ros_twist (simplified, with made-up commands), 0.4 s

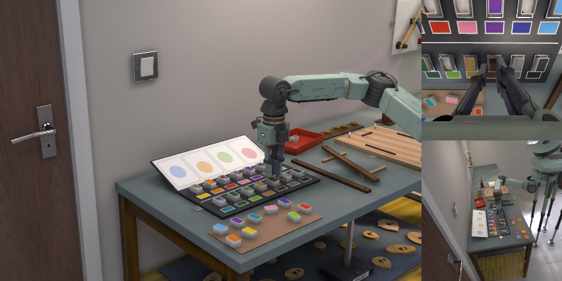R 637 275 49, 0 0 -100, 8 -100 0, 15. Base. Camera -502 1250 685, 78 -52 -34, -56 -83 -1

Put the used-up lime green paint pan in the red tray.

twist: {linear: {x: -0.015, y: 0.166, z: 0.011}, angular: {x: 0.00, y: 0.00, z: 0.00}}
gripper: {position: 0.027}
cmd_vel: {linear: {x: 0.000, y: 0.000}, angular: {z: 0.000}}
